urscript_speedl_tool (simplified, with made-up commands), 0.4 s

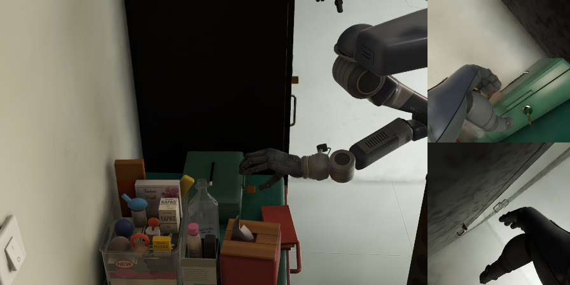R 326 556 1682, 0 100 0, -35 0 94, 96, tips 15 -12 123, 21 106 124, 4 106 125, -13 107 122, -28 104 102. L 74 892 1273, -75 66 6, 65 75 -13, 64, tips 15 -7 125, 21 -86 126, 4 -85 125, -13 -87 122, -27 -86 110. Camera 984, -2 52 85, 100 4 0

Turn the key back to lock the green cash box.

right: speedl(in_tool([-0.002, 0.000, 0.000, 0.00, 0.00, 0.00]), a=5)
right: rq_move(0)
right: set_thumb([0.000, 0.000, 0.000])
right: set_index([0.000, 0.000, 0.000])
right: set_middle([0.000, 0.000, 0.000])
right: set_ring([0.000, 0.000, 0.000])
right: set_little([0.000, 0.000, 0.000])
left: speedl(in_tool([0.009, 0.021, -0.012, 0.08, -0.02, 0.67]), a=5)
left: rq_move(180)
left: set_thumb([0.000, -0.024, 0.000])
left: set_index([0.000, 0.036, 0.000])
left: set_middle([0.000, 0.033, 0.000])
left: set_ring([0.000, 0.035, 0.000])
left: set_little([0.001, 0.035, 0.001])
